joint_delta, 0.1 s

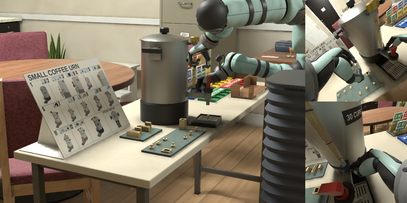R joints 17 11 -33 101 22 -64 109, 475 3 119, 20 77 -61, 89 -41 -22, 0, tips 12 36 103, 20 40 105, 4 40 105. L joints 61 73 -70 139 60 -77 118, 397 156 247, 0 -26 -97, -100 -2 0, 13, tips 14 -22 91, 14 -57 92, 5 -37 62. Torso joints 310. Base. Camera -286 1744 548, 47 -85 -24, -88 -48 0

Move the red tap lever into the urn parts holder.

R496505505503499508498500t501504499i500499499m500497499 L499501500501499500500501t500500500i499500500m500500500
